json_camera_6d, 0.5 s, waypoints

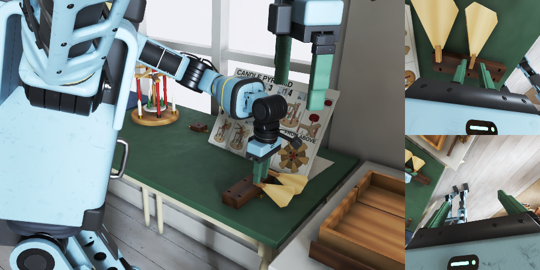R 134 -68 536, 0 91 41, 17 40 -90, 110. L 165 118 1077, -5 89 44, -64 31 -70, 28. Base. Camera 613, 0 -91 -41
{"right": {"position": [0.134, -0.068, 0.536], "rotation": [0.985, -0.069, 0.159, 0.174, 0.403, -0.899], "gripper": 0.110}, "left": {"position": [0.165, 0.118, 1.077], "rotation": [0.767, 0.319, -0.556, -0.639, 0.314, -0.702], "gripper": 0.028}, "base": [0.000, 0.000, 0.000]}

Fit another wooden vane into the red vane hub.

{"right": {"position": [0.134, -0.068, 0.536], "rotation": [0.985, -0.069, 0.159, 0.174, 0.403, -0.899], "gripper": 0.110}, "left": {"position": [0.166, 0.136, 1.085], "rotation": [0.762, 0.322, -0.561, -0.645, 0.312, -0.697], "gripper": 0.028}, "base": [0.000, 0.000, 0.000]}
